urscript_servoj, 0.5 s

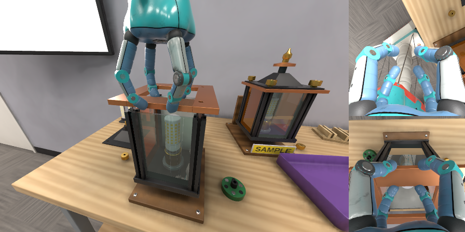R joints 95 14 -65 96 91 -97 60, 335 65 1024, 3 1 -100, 76 65 3, 43, tips 0 -29 122, 30 0 122, 0 28 122, -29 0 122. L joints 56 90 -22 138 -62 105 78, 271 329 1093, -1 2 -100, 98 17 0, 35, tips 0 24 123, 24 0 123, 0 -25 123, -24 0 123. Torso joints 446. Base. Head 10 24. Camera 168 16 1073, 90 16 -41, 18 -98 0
servoj([1.6534, 0.2458, -1.1372, 1.6774, 1.5955, -1.6881, 1.0512]) # right
rq_move(168) # right
set_thumb([0.000, -0.029, 0.122]) # right
set_index([0.030, 0.000, 0.122]) # right
set_middle([0.000, 0.028, 0.122]) # right
set_ring([-0.029, 0.000, 0.122]) # right
servoj([0.9833, 1.5691, -0.3807, 2.4116, -1.0902, 1.8367, 1.3625]) # left
rq_move(184) # left
set_thumb([0.000, 0.024, 0.123]) # left
set_index([0.024, 0.000, 0.123]) # left
set_middle([0.000, -0.025, 0.123]) # left
set_ring([-0.024, 0.000, 0.123]) # left
set_torso([0.446])
set_base([0.000, 0.000, 0.0000])
set_head([0.1781, 0.4217])

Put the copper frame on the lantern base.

servoj([1.6279, 0.2406, -1.1634, 1.6897, 1.5634, -1.6675, 1.0573]) # right
rq_move(198) # right
set_thumb([-0.001, 0.001, 0.107]) # right
set_index([-0.010, 0.001, 0.097]) # right
set_middle([-0.006, -0.015, 0.090]) # right
set_ring([0.014, 0.001, 0.089]) # right
rq_move(183) # left
set_thumb([0.000, 0.023, 0.123]) # left
set_base([0.000, 0.000, 0.0001])
set_head([0.1769, 0.4217])
